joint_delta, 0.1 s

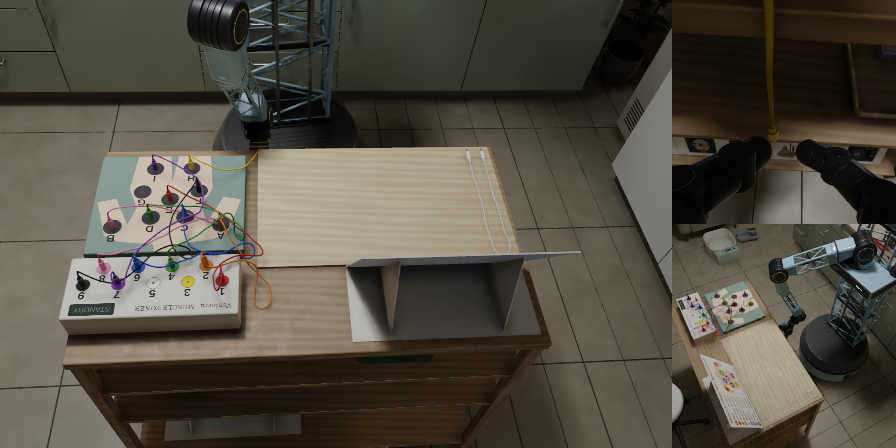R joints 29 103 1 103 -16 -67 79, 524 -168 503, 67 -8 -73, -11 -99 0, 19, tips 0 -22 176, 30 122 159, 0 20 178, -30 125 157. Torso joints 654. Base. Camera 1691 -246 1970, -58 16 -80, 19 98 6

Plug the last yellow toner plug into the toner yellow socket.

R500501501498500498500501t500500500i500503497m500501500r500500500 B500500500
